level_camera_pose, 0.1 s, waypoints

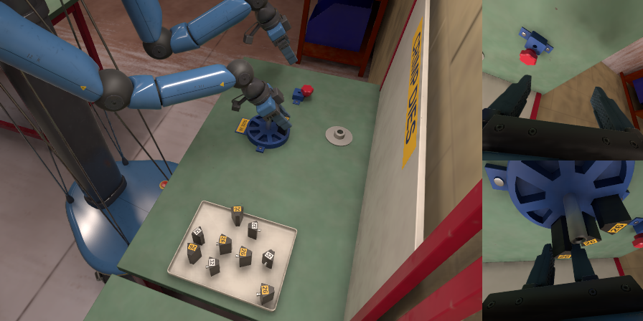R 132 726 745, 62 79 2, -4 0 100, 29. L 157 655 1005, 52 85 9, -16 0 99, 94. Camera 800, 0 78 63, 100 0 0
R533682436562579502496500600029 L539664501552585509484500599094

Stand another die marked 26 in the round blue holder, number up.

R533683436562579503495500600000
